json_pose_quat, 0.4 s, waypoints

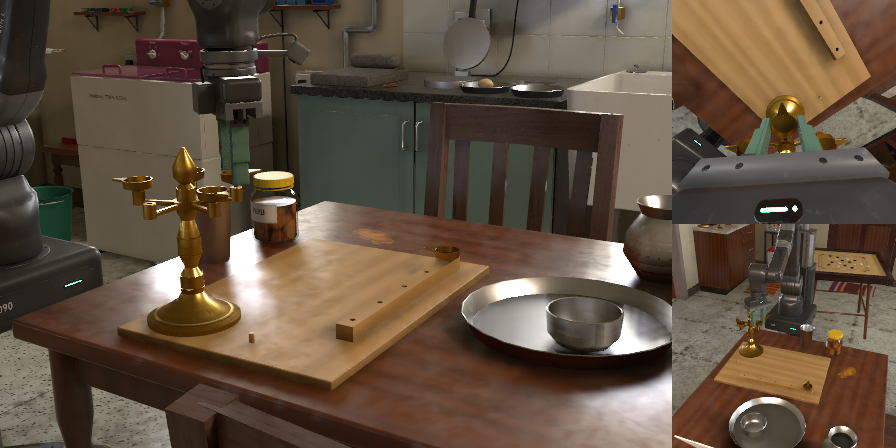R 577 8 950, 0 0 -100, 84 -55 0, 37. Base. Camera 1293 -809 1181, -55 79 -27, 83 56 -2
{"arm": {"position": [0.577, 0.008, 0.950], "rotation": [0.002, 0.880, 0.476, 0.000], "gripper": 0.037}, "base": [0.000, 0.000, 0.000]}

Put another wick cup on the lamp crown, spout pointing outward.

{"arm": {"position": [0.576, 0.008, 0.943], "rotation": [0.002, 0.878, 0.480, 0.000], "gripper": 0.054}}
